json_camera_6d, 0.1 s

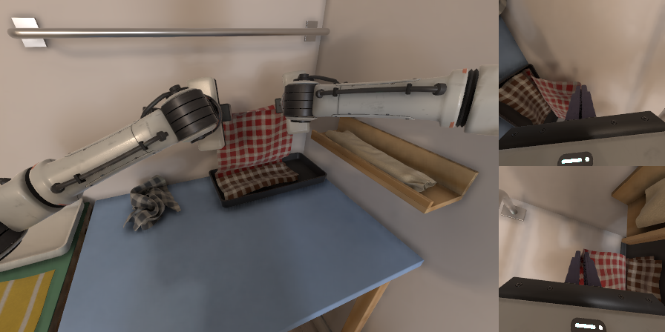R 118 -172 625, 11 -24 96, 13 97 23, 9. L -76 -131 560, 3 -23 97, -13 -96 -23, 2. Base. Head 0 32. Camera 427, 0 -85 -53
{"right": {"position": [0.118, -0.172, 0.625], "rotation": [0.986, -0.099, -0.134, 0.127, 0.966, 0.226], "gripper": 0.009}, "left": {"position": [-0.076, -0.131, 0.560], "rotation": [-0.991, 0.121, 0.057, -0.131, -0.965, -0.229], "gripper": 0.002}, "base": [0.000, 0.000, 0.000], "head": [0.000, 0.559]}

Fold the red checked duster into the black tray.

{"right": {"position": [0.121, -0.164, 0.622], "rotation": [0.985, -0.108, -0.137, 0.136, 0.969, 0.209], "gripper": 0.005}, "left": {"position": [-0.072, -0.121, 0.557], "rotation": [-0.991, 0.122, 0.055, -0.131, -0.968, -0.212], "gripper": 0.000}, "base": [0.000, 0.000, 0.000], "head": [0.000, 0.560]}
